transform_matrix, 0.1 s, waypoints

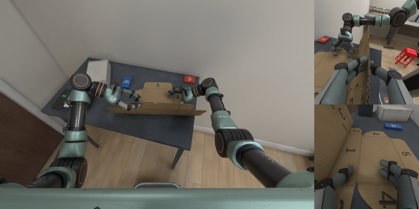R 600 -75 801, 5 82 -57, 99 1 11, 60, tips 0 -39 146, 12 37 146, -12 37 146. L 471 81 955, -7 -88 -48, -100 3 8, 0, tips 0 8 145, 12 -4 146, -12 -8 146. Base. Head 0 55. Camera 122 0 1445, 57 0 -82, 0 -100 0
right matrix: -0.093 0.994 0.054 0.600 0.570 0.009 0.821 -0.075 0.816 0.107 -0.568 0.801; gripper: 0.060; thumb: 0.000 -0.039 0.146; index: 0.012 0.037 0.146; middle: -0.012 0.037 0.146
left matrix: 0.055 -0.996 -0.068 0.471 -0.480 0.033 -0.876 0.081 0.875 0.081 -0.477 0.955; gripper: 0.000; thumb: 0.000 0.008 0.145; index: 0.012 -0.004 0.146; middle: -0.012 -0.008 0.146
base: 0.000 0.000 0.000
head: -0.001 0.960

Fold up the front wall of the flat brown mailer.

right matrix: -0.094 0.994 0.054 0.599 0.579 0.011 0.815 -0.075 0.810 0.108 -0.577 0.793; gripper: 0.061; thumb: 0.000 -0.039 0.145; index: 0.012 0.038 0.146; middle: -0.012 0.039 0.146
left matrix: 0.291 -0.939 -0.181 0.526 -0.473 0.023 -0.881 0.080 0.831 0.342 -0.438 0.962; thumb: 0.000 -0.019 0.128; index: 0.012 0.011 0.138; middle: -0.012 0.016 0.133
base: 0.000 0.001 0.000
head: 0.011 0.961
